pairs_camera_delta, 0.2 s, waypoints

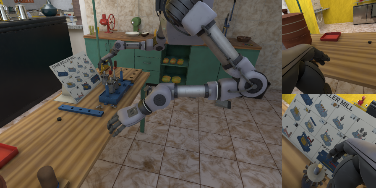R -288 -205 1412, -4 95 32, -100 -3 -4, 80, tips 15 -1 124, 25 94 125, 5 95 126, -11 40 66, -27 37 59. L -78 128 745, -26 62 74, 92 -8 38, 96, tips 15 12 123, 26 -105 124, 5 -106 125, -16 -106 122, -40 -102 103. Base. Camera 645, 1 -88 -48

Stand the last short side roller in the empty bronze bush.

R: position x=-4 y=+0 z=-7 rotation rx=+8.5 ry=-4.6 rz=-1.8 grip=+1 thumb thumb_x=+0 thumb_y=+0 thumb_z=+0 index index_x=+0 index_y=+0 index_z=+0 middle middle_x=+0 middle_y=+0 middle_z=+0 ring ring_x=+0 ring_y=+0 ring_z=-1 little little_x=+0 little_y=+0 little_z=+0 | L: position x=+0 y=+0 z=+0 thumb thumb_x=+0 thumb_y=+0 thumb_z=+0 | base forward=+0 left=+0 turn_left=+0.0
